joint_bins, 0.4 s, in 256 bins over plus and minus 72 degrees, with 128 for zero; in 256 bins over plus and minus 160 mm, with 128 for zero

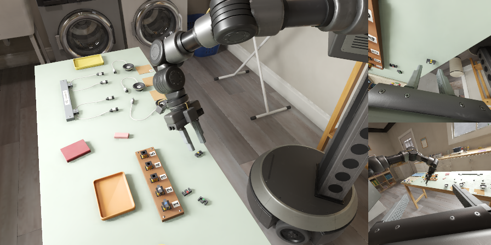R joints 40 43 -21 131 -53 11 -99, 439 -97 314, 15 98 -14, 99 -15 -3, 110. L joints 96 35 -143 66 -83 26 -93, 445 533 43, -52 24 -82, -42 -91 0, 37. Torso joints 718. Camera 258 1101 654, 28 -70 -66, -93 -37 0

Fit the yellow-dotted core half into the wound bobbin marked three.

128 128 128 128 128 128 128 255 126 128 128 127 129 128 128 86 128
